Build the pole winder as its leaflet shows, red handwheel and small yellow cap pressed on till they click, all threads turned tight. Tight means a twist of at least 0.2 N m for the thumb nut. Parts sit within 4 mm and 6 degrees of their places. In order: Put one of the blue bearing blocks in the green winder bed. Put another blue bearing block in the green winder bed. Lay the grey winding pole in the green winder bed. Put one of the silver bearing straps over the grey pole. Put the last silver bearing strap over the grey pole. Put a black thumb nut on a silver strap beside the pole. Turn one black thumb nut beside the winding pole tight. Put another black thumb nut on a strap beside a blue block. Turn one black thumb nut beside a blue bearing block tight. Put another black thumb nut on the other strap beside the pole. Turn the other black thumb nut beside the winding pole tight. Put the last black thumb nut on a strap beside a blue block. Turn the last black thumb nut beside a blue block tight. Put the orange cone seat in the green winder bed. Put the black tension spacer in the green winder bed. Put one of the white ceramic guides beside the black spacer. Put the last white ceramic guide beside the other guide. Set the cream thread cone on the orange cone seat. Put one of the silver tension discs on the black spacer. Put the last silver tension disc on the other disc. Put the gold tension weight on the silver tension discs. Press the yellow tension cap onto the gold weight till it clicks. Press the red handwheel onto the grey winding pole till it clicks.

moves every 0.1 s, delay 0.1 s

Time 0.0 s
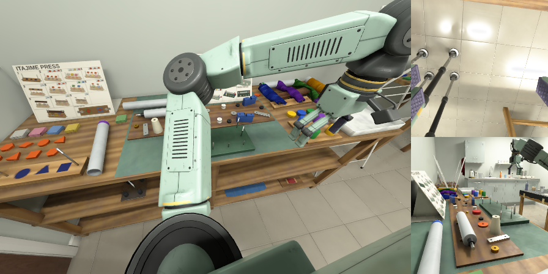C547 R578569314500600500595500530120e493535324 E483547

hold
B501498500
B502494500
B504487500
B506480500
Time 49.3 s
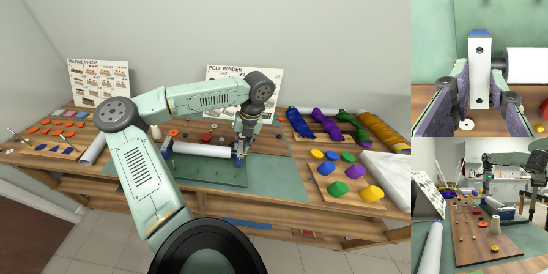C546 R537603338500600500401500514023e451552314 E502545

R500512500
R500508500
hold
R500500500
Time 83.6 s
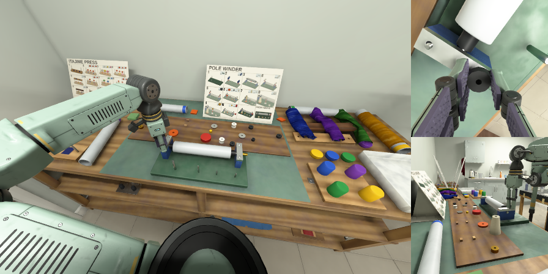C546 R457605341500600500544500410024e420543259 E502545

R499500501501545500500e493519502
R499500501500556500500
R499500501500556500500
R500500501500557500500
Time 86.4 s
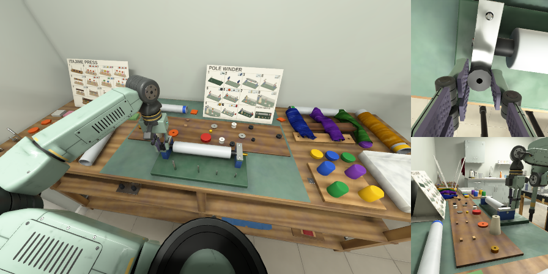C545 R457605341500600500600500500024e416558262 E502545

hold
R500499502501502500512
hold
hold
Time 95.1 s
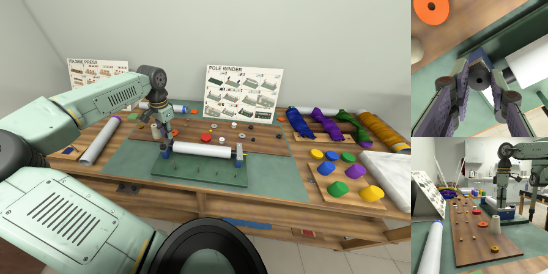C546 R459603357500600500577500436024e424542274 E502545

hold
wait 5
R500503500500522500500
R500503500500545500500
R500503500500556500500
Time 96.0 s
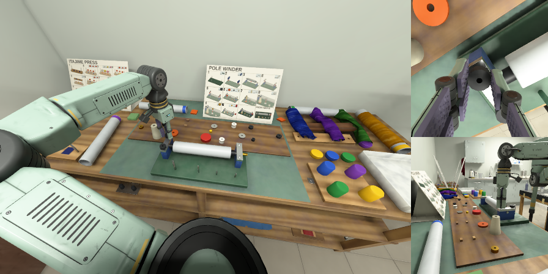C545 R459604358500600501570501428024e424543274 E502545

R500503500500556500500e494520504
R500503501500557500500
R500503500500558500500
R500502500500558501500
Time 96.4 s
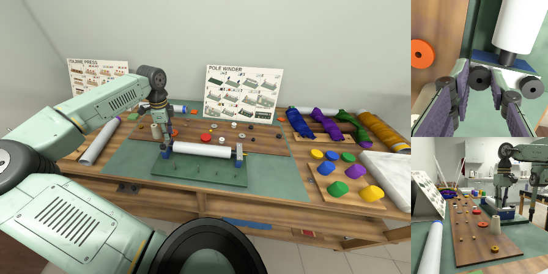C545 R459604358500600500498500400024e422550275 E502545

R500502500500557501500
R500502500500557500500
R500502500500557500500
R500502500500557500500
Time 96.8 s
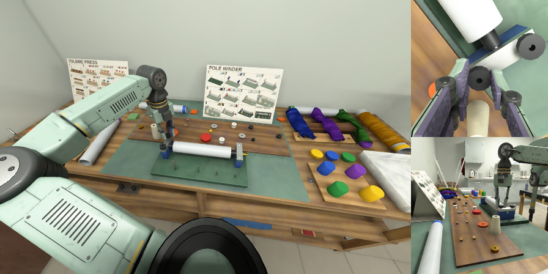C546 R459604358500600500425500433024e421555277 E502545

R500502500500557500500
R500502500500557500500e500501501
R500502500500556500500
R500502500500557500500
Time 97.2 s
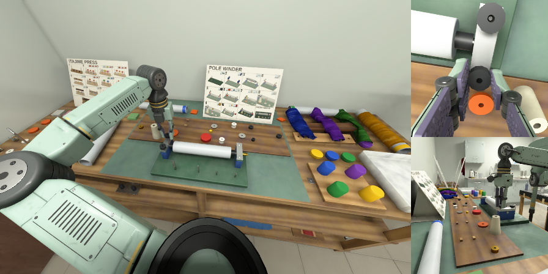C546 R459604358500600500400500508024e420558277 E502545

R500502500500558500500e499505500
R500502500501557500500e501494499
R500502500501557500500
R500502500501557500500
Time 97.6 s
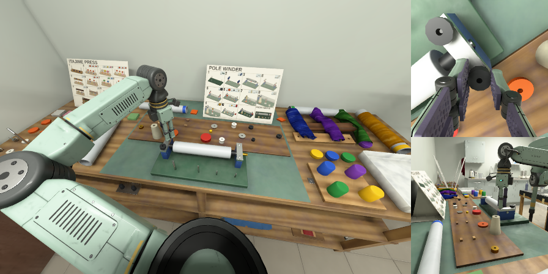C546 R459604358500600500430500571024e420558278 E502545

R500502500500556501500e499505500
R500502500501556501500e501494499
R500502500501557500500
R500502500501557500500
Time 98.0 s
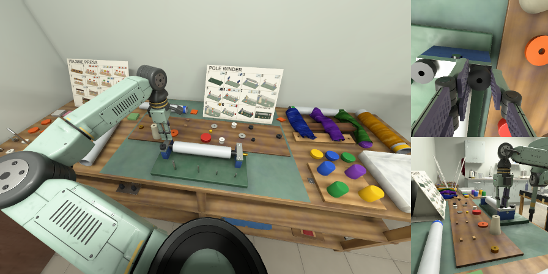C546 R459604358500600500503500600024e420558278 E502545

R500502500501557500500e500499499
R500502500501558500500e500493496
R500502500501558500500
R500502500501557500500
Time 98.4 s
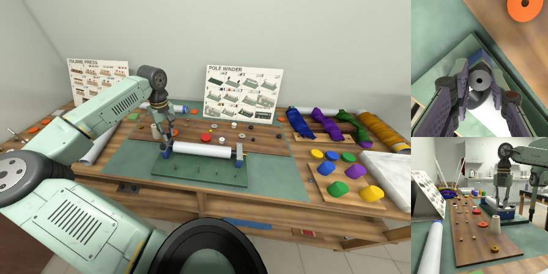C545 R459604358500600500581500559024e420558278 E502545

R500502500500555500500
R500502500500544500500
R500502500500531500512
R500502500500517500500
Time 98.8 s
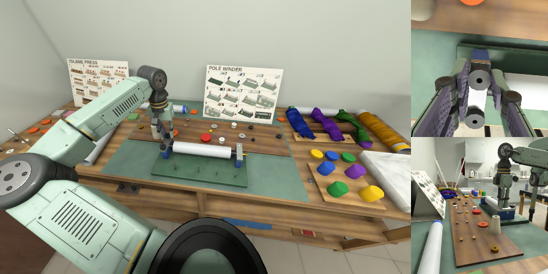C545 R459604358500600500600500495024e420561278 E502545

R500502501500507500500
hold
R500499500
hold
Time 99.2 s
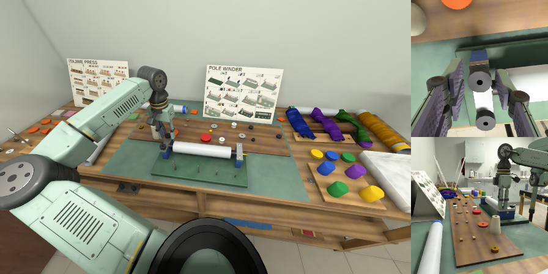C546 R459604358500600500596500473036e420562279 E502545

hold
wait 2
R500500500500477500500
R500500500500454500500
R500500500500444500500
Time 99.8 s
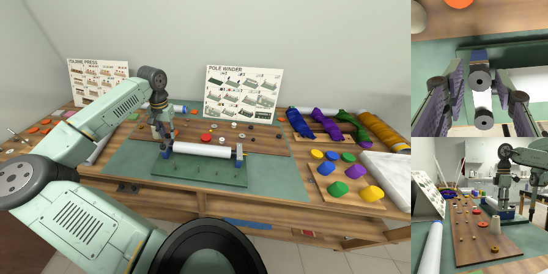C546 R459604358500600500597500476036e420561278 E502545

R500500500500442500500
R500500500500443500500
R500500500501442499500
R500500500501442499500
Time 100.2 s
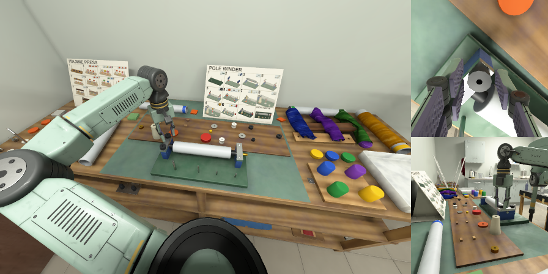C546 R459604358500600500578501562036e421557277 E502545

R500500500500441500500
R500500501500444500500
R500500501500443500500
R500500500500442499500
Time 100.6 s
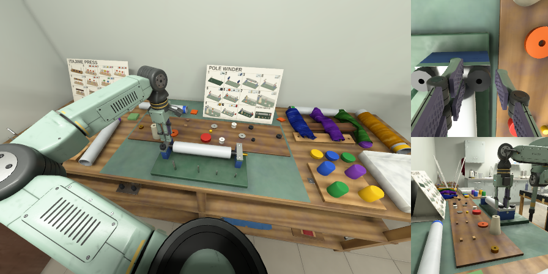C546 R459604358500600500507500600036e421552276 E502545

R500500499500442499500
R500500500500442500500e501495498
R500500500500442500500
R500500500500443500500e501496499
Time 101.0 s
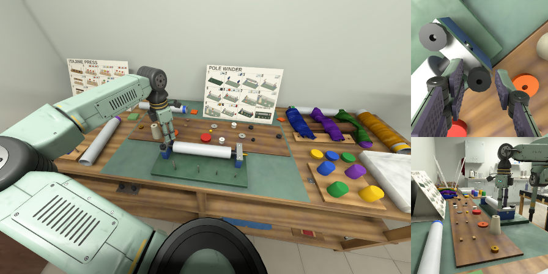C546 R459604358500600500439500579036e423547275 E502545

R499499500500442500500e500501501
R500500500500443500500
R500501500500443500500e500500499
R500500499500442500500e499502499
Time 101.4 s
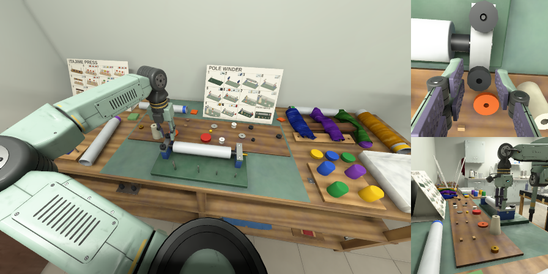C546 R459604358500600500400500498036e423546275 E502545

R500500500500442499500e499502499
R500500500500443500500e499503501
R500500500500443500500
R500500500500441500500e500500500
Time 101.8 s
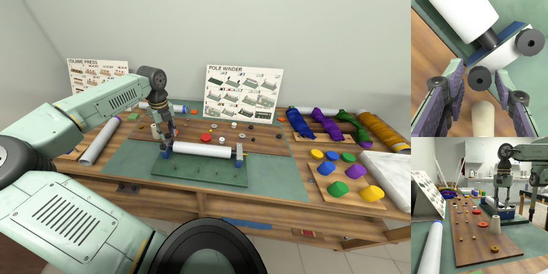C546 R459604358500600500434500425036e423546275 E502545

R499500500500443500500e499502500
R500500500500442499500
R500500500500446500464e502494499
R500500499500462500500
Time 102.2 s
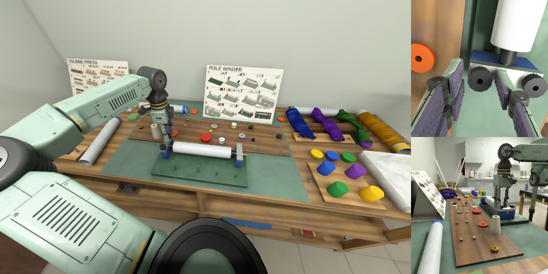C546 R459605358500600500512500401036e423546274 E502545

R501501500500479500500
R500500500500492500500
hold
hold
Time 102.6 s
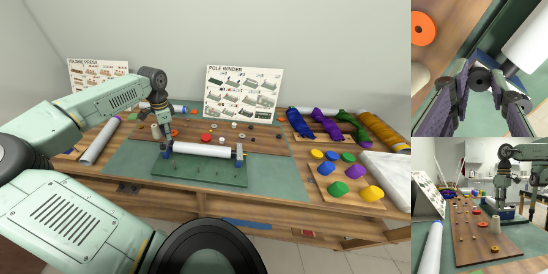C546 R459604357500600500547500412025e424544274 E502545

hold
hold
hold
R500500500500523500500
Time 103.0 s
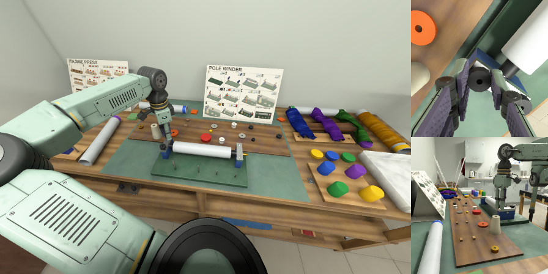C546 R459604357500600500548500412024e424544274 E502545

R500500500500546500500e495517504
R500500500500555500500
R500500500500556500500
R500500500500557500500
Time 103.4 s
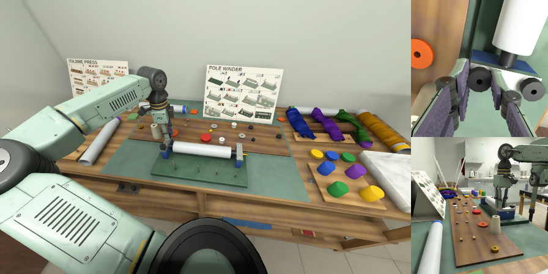C546 R459604357500600500499500400024e422549275 E502545

R500500500500557500500
R500500500500558500500
R500500500500557500500
R500500500500556500500
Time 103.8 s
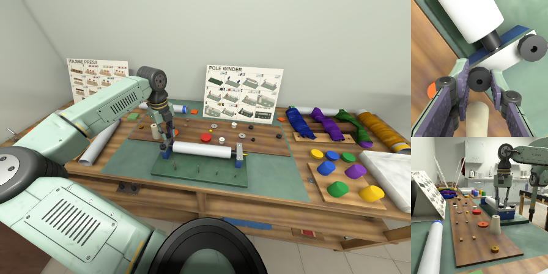C546 R459605358500600500426500433024e421555276 E502545

R500500500500557500500
R500500500500557500500
R500500500501557500500e500498499
R500500500501556500500
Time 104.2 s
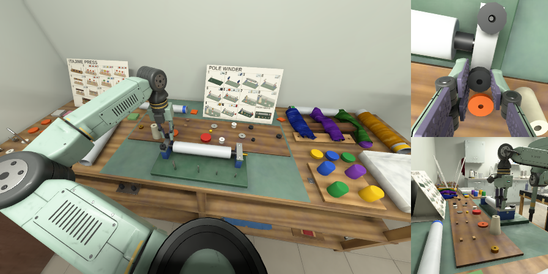C546 R459605358500600500400500507024e420559278 E502545

R500500500500557501500
R500499500500557500500e500500500
R500499500501557500500e501494499
R500499500501556500500
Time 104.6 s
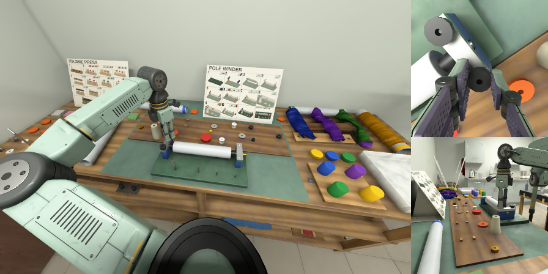C546 R459605357500600500437500578024e420559278 E502545

R500499500501556500500
R500499500501556500500e500500500
R500499500501557500500e501492498
R500499501501556500500
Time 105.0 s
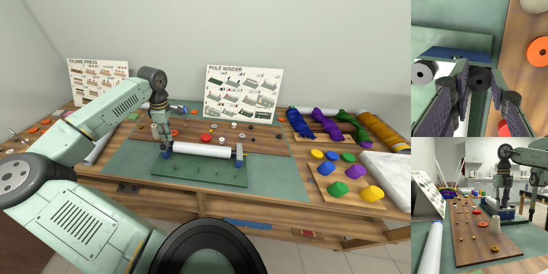C546 R459605357500600500513500599024e420559278 E502545

R500499500501557500500
R500499500501557500500e500498499
R500499500501557500500e500494497
R500499500501556500500
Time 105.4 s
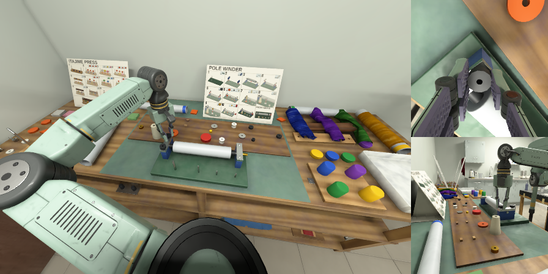C546 R459605357500600500581500558024e420559277 E502545

R500499501500554500500
R500499501500545500500
R500499500500531500512
R500499500500517500500
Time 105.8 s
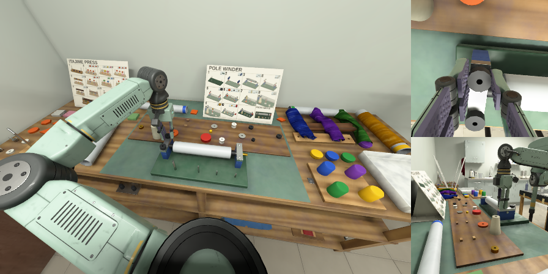C546 R459605357500600500599500488024e420561278 E502545

hold
hold
R500500500500500500500
hold
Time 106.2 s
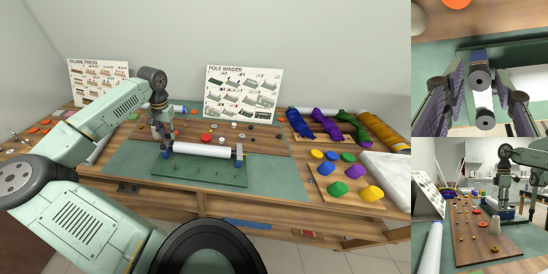C546 R459605357500600500596500473036e420561278 E502545

hold
R500500500500477500500
R500500500500454500500
R500500500500443499500
R500500500500443499500
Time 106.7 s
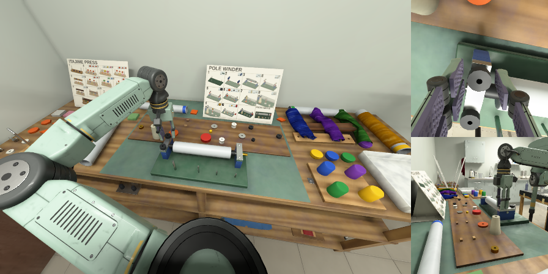C546 R459605357500600500599500515036e420560278 E502545

R500500500500443500500
R500500501500442500500
R500500500500442500500
R500500500500442500500
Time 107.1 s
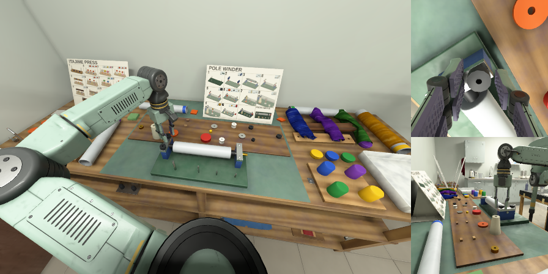C546 R459605358500600500556500583036e421555277 E502545

R500500500500442500500
R500500500500443500500
R500500500500443499500
R500500500501443500500e502491497
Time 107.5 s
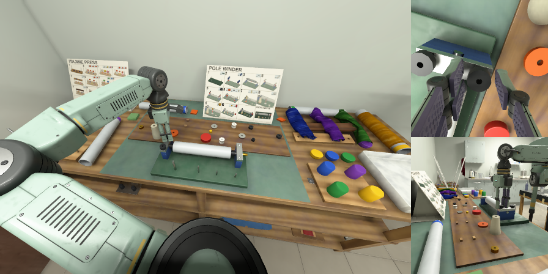C546 R459605358500600500475500597036e422549276 E502545

R500500500500443500500e501497499
R500500500500443500500
R499500500500442499500e499502500
R499499500500443500500e499502500
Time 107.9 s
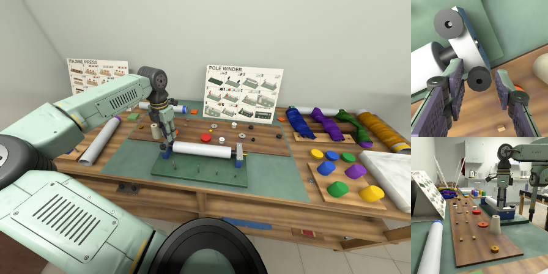C546 R459605358500600500417500556036e423546275 E502545

R500500500500441500500e500499499
R500500500500443500500e500501500
R500500500500442500500
R500500500500443500500e500501501
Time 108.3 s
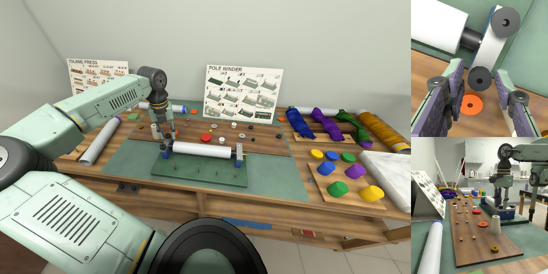C546 R459604358500600500405500468036e423546275 E502545

R500500500500442500500e499502500
R500501500500443499500
R500500500500443500500e500500500
R500499499500446500464e499502500
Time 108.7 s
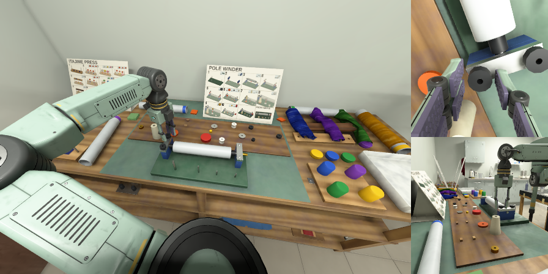C546 R459605358500600500461500408036e423546275 E502545

R500500500500462500500
R499501500500479500500
hold
hold
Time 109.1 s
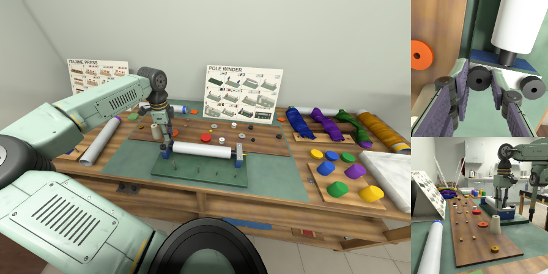C545 R459605357500600500507500400025e423546275 E502545

R501501501500500500500
hold
hold
R501501501500523500500
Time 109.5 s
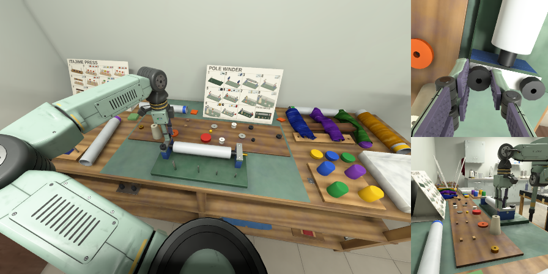C545 R459605357500600500508500400024e423545275 E502545

R501501501500546500500
R501501501500556500500
R501501501500558500500
R501501501500557500500
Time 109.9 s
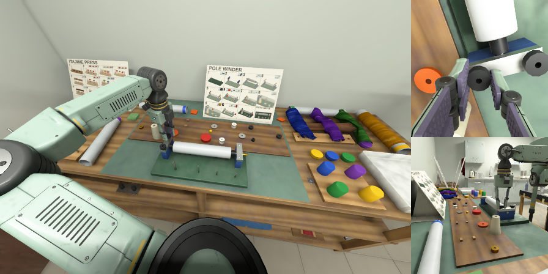C546 R459605358500600500450500413024e422549275 E502545

R501500500500557500500
R501500500500557500500e497517504
R501500500500557500500
R501500500500557500500
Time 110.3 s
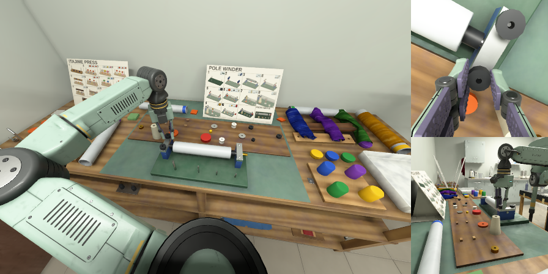C546 R459605358500600500403500477024e421555276 E502545

R501500500500558500500
R500500500500557500500e500502501
R500500500500557500500e501494499
R500500499500556500500
